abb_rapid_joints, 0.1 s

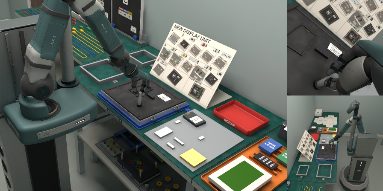R joints -85 15 136 -7 1, 80 442 99, -1 -1 -100, 9 100 -1, 5, tips 15 34 124, 21 53 125, 4 55 125. Torso joints 575. Base. Camera 1090 -365 900, -66 54 -53, 61 79 4
MoveAbsJ [-85.4,14.6,135.7,-6.9,0.9], vmax, fine, tool0;
g_MoveTo 5.1;
Set_thumb [14.9,33.8,124.2];
Set_index [21.3,52.9,125.3];
Set_middle [4.3,54.8,125.1];
Set_torso [574.7];
Set_base [0.0,0.0,0.0];

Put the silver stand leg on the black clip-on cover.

MoveAbsJ [-85.4,15.5,135.7,-7.9,1.0], vmax, fine, tool0;
g_MoveTo 0.0;
Set_thumb [16.0,45.4,120.8];
Set_index [20.0,45.4,122.6];
Set_middle [3.9,50.7,123.2];
